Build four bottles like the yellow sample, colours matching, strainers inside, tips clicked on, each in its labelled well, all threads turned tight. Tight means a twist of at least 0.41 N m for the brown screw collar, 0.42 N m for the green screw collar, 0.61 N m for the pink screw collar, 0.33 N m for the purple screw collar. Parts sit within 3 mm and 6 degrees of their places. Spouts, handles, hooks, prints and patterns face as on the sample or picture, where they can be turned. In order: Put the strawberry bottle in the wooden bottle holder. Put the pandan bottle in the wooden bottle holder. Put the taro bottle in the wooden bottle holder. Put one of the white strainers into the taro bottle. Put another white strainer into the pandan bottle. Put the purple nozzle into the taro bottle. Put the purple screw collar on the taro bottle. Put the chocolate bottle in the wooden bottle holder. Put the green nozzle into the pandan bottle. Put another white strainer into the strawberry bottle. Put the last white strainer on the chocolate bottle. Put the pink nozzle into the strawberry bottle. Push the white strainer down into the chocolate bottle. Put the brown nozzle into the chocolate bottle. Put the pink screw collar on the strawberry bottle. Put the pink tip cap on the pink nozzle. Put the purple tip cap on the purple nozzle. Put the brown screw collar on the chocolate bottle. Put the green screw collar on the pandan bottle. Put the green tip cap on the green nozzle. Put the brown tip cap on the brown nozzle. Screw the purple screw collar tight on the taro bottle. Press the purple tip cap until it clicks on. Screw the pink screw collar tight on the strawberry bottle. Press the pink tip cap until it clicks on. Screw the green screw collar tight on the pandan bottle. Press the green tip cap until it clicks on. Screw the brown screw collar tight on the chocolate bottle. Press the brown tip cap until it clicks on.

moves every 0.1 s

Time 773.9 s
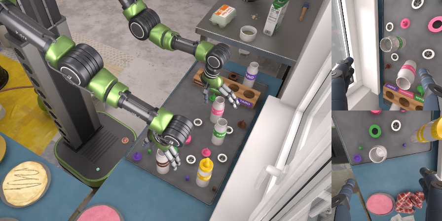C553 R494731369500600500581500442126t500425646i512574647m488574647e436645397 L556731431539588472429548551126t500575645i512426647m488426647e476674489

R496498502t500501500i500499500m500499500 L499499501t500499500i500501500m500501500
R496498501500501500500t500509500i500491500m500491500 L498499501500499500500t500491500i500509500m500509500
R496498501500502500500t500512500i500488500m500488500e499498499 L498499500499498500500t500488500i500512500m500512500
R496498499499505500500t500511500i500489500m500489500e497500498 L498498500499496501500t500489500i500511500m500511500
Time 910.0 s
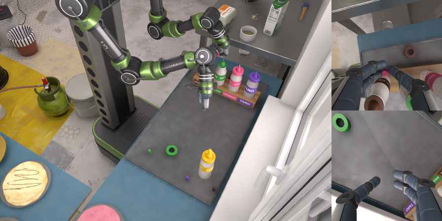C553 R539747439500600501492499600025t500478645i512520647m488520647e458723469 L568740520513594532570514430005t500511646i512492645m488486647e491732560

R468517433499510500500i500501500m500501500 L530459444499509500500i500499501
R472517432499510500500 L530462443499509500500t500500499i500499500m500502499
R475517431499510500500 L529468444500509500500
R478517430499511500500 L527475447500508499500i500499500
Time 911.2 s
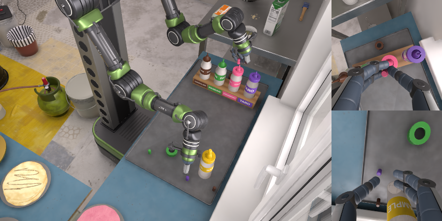C553 R521765375499600500524500597027t500478645i512521647m488521647e458717444 L585724490518594529557514419001t500509644i512496644m488486646e515721535

R497510483 Lt500498499i500498501
Lt500498499m500506498
Li500498501
hold
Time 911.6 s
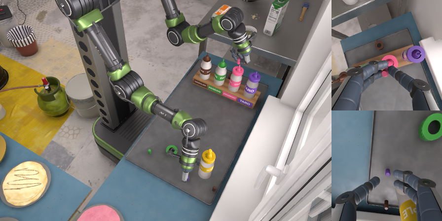C553 R520769368500600500527500596027t500478645i512521647m488521647e459716442 L585724490518594529557514419003t500510645i512493645m488486647e515721535

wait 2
R500499501
R501499502 Lm500507498
hold
Lt500497499
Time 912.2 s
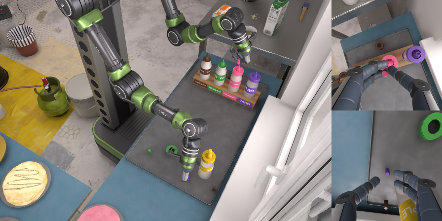C553 R520769369500600500527500596027t500478645i512521647m488521647e459716442 L585724490518594529557514419004t500510645i512493645m488487647e515721535

hold
hold
R499502501 L501500501
R498507501 L502501502501500500500t500497499m500505498
R497515502 L505504503502500500500
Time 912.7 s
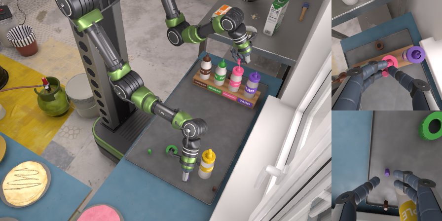C553 R520770369500600500527500596027t500478645i512521647m488521647e459716442 L586724490518594530557514419004t500511645i512493645m488487647e515721535

R497521502501500500500 L507506504503500501500t500498499
R497524502 L507508504
R498523501 L506508504502500501500
R499519501 L504509503t500497499
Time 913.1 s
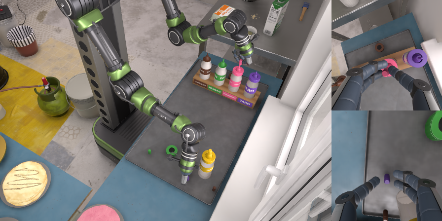C553 R520778369500600501527499596027t500478645i512521647m488521647e459716442 L588727491517593532557517420004t500511645i512493645m488487647e516721535

R499513501t500504500i500496500m500495500 L502510502t500496499i500501500m500506498
Rt500511500i500490500m500489500 L500511501
Rt500505499i500495499m500495499 L499511501
R500500501499501500500t500502500i500497500m500497500 L499511501
